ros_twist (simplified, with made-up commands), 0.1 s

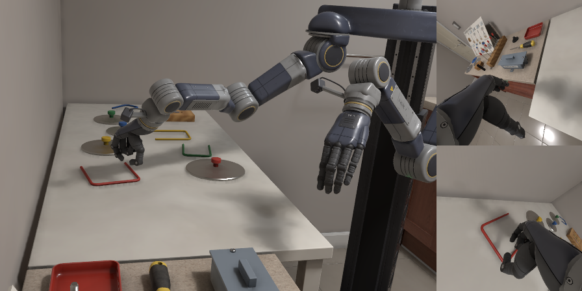R 565 -558 54, -1 -3 -100, -13 -99 3, 15, tips 17 26 107, 17 68 108, 6 44 74, -10 40 66, -21 39 60. L 566 -5 157, 0 0 -100, -100 0 0, 96, tips 15 12 123, 21 -106 124, 4 -106 125, -13 -107 122, -28 -104 102. Base. Camera 1490 235 487, -84 -47 -29, -51 86 7

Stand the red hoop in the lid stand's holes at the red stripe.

right_twist: {linear: {x: 0.006, y: 0.006, z: -0.117}, angular: {x: 0.00, y: 0.00, z: 0.00}}
right_gripper: {position: 0.015}
right_thumb: {thumb_x: 0.000, thumb_y: 0.000, thumb_z: 0.000}
right_index: {index_x: 0.000, index_y: 0.000, index_z: 0.000}
right_middle: {middle_x: 0.000, middle_y: 0.000, middle_z: 0.000}
right_ring: {ring_x: 0.000, ring_y: 0.000, ring_z: 0.000}
right_little: {little_x: 0.000, little_y: 0.000, little_z: 0.000}
left_twist: {linear: {x: 0.000, y: 0.000, z: 0.000}, angular: {x: 0.00, y: 0.00, z: 0.00}}
left_gripper: {position: 0.096}
left_thumb: {thumb_x: 0.000, thumb_y: 0.000, thumb_z: 0.000}
left_index: {index_x: 0.000, index_y: 0.000, index_z: 0.000}
left_middle: {middle_x: 0.000, middle_y: 0.000, middle_z: 0.000}
left_ring: {ring_x: 0.000, ring_y: 0.000, ring_z: 0.000}
left_little: {little_x: 0.000, little_y: 0.000, little_z: 0.000}
cmd_vel: {linear: {x: 0.000, y: 0.000}, angular: {z: 0.00}}
